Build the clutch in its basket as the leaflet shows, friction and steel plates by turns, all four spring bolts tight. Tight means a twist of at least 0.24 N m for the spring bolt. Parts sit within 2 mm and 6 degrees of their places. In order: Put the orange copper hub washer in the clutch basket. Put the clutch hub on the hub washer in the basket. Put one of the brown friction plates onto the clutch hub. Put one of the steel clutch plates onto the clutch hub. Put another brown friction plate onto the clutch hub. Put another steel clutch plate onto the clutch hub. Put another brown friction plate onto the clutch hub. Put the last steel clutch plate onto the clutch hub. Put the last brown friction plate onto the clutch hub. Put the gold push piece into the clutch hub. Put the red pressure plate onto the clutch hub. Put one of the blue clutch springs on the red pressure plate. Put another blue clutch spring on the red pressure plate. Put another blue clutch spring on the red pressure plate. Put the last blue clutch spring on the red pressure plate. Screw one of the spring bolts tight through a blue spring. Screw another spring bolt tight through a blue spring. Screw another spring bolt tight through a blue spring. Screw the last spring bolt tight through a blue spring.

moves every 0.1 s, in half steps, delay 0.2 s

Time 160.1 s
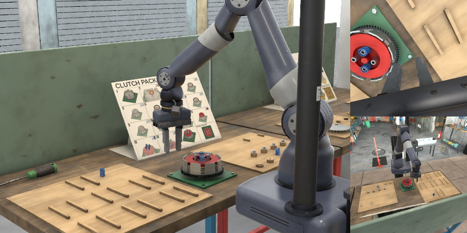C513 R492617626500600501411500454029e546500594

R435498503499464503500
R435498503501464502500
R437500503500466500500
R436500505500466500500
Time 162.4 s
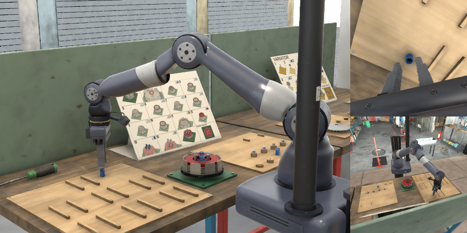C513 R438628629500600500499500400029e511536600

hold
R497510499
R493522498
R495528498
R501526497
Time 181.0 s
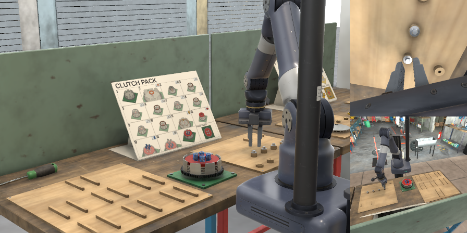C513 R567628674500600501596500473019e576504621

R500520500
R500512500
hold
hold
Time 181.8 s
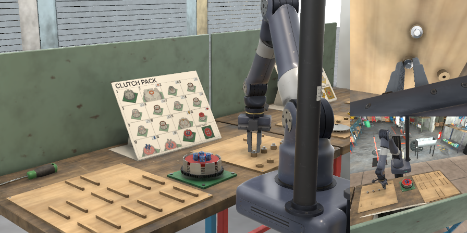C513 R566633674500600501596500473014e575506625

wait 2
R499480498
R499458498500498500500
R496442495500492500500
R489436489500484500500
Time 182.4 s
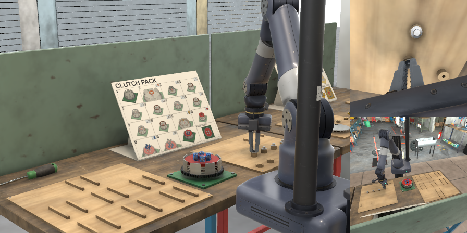C513 R566632674500600501596500473009e575506624

R470434473500476500500
R451440455498472501500
R434456444498470501500
R427474438500468500500
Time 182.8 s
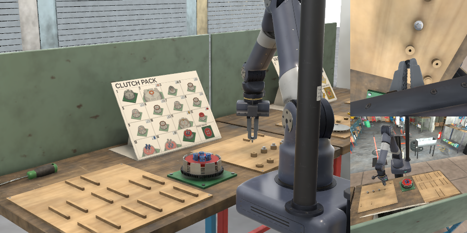C513 R563619671500600501599500484009e576499613

R424488435500468500500
R423494433499468503500
R423498433499468503500
R423500433498468501500
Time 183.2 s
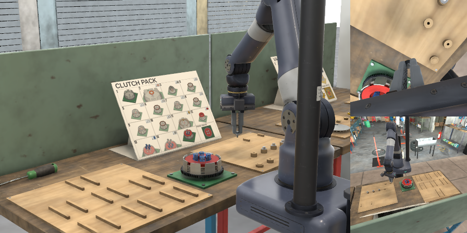C513 R547612658501600501600499507009e572495602

R421502434498468501500
R421502434499468503500
R424504437501470502500
R430508441500472500500
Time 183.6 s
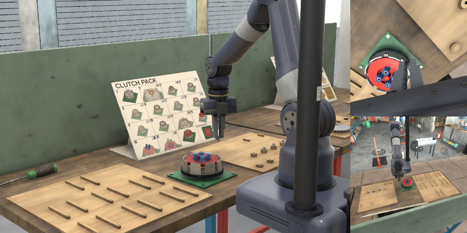C513 R528612642500600501594499534009e565494595

R446512454498476501500
R465514471498484501500
R484510487499492503500
R496504495
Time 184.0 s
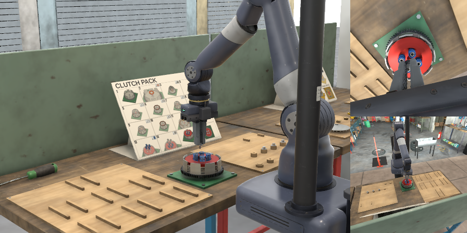C513 R515613632501600501586499550009e560495593

hold
hold
R501504502
R501508502
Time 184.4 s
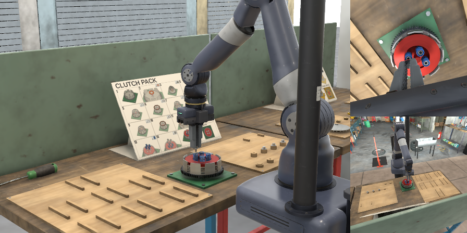C513 R513615630499600501585500553009e559495593

R502512499
R502514499
R502516499
R502514499
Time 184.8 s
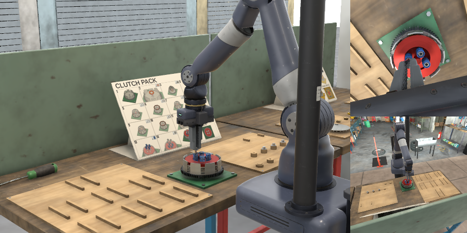C513 R513617630499600500585500553009e558496594

R502508499
hold
hold
R502502499499546498500
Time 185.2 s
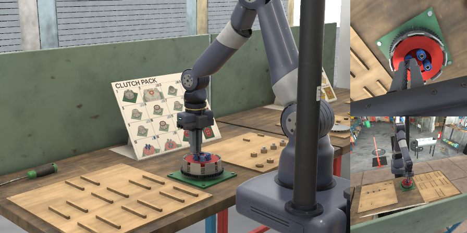C513 R512619630499600501585500553009e556496595

R502502499500590500500
R502502499500608500500
R502502499500608500500
R502502499500610500500
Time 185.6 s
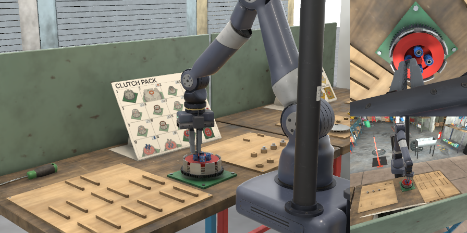C513 R513619630499600501599500514009e556497595

R502502499500610500500
R502500499498610501500
R502500499498608501500
R502500499500608500500
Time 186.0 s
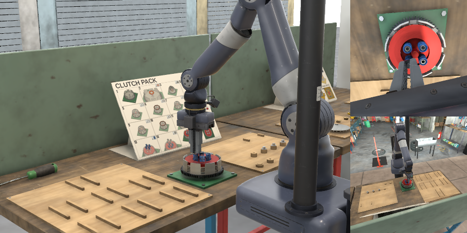C513 R513619630500600501571501430009e556497595

R500500500500608500500
R500500500500608500500
R500500500500608500500
R500498500501610502500
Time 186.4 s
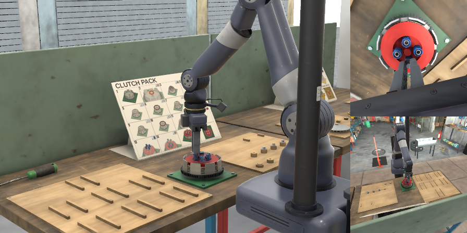C513 R513619630500600501508501400009e556497595

R500498500501608502500
R501498502500608500500
R501498502500608500500
R501498502501610502500
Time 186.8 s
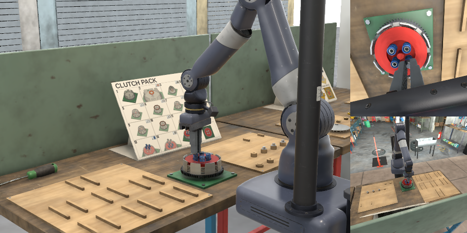C513 R513619630500600501427501432009e556497595

R502498499501610502500
R502498499500610500500
R503498501500608500500
R503498501500608500500
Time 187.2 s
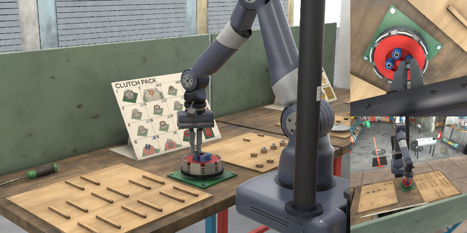C513 R513619630500600501400500497009e556497595

R503498501500608500500
R502500499500608500500
R502500499500608500500
R502498499500608500500
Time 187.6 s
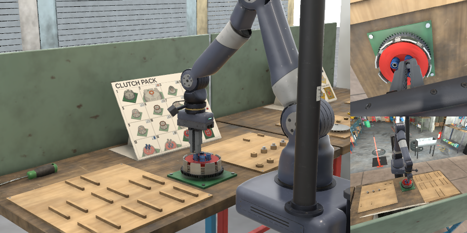C513 R512619630500600500429500571009e556497595

R503498501500608500500
R502498499500608500500
R502498499500602500500
R504498499500568500500
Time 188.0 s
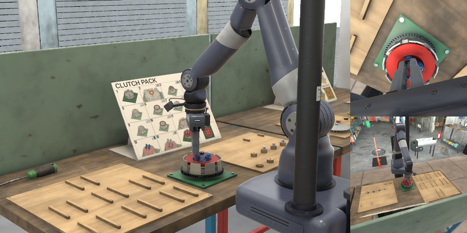C513 R512619630500600500512500599009e556497595

R504498499500528500510
R502498499500508500507
hold
hold
